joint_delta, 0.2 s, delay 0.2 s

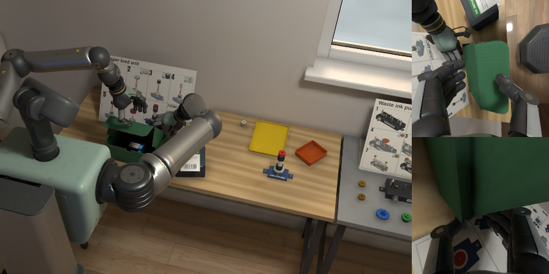R joints 90 25 -120 62 -28 36 52, 692 -76 51, 8 62 -78, -9 78 62, 24, tips 0 -22 145, 23 20 147, 0 20 147, -23 20 146. L joints 103 17 -87 98 -80 3 159, 546 -34 249, 21 -23 -95, -94 22 -26, 55, tips 0 37 145, 23 -36 146, 0 -36 146, -23 -36 146. Torso joints 677. Base. Camera -678 -627 1430, 70 18 -69, 27 -96 2

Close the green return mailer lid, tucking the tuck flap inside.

R501501500501500500500499t500500500i500500500m500500500r500500500 L502499481509523502475501t500501500i500500500m500500500r500500500 B500500500
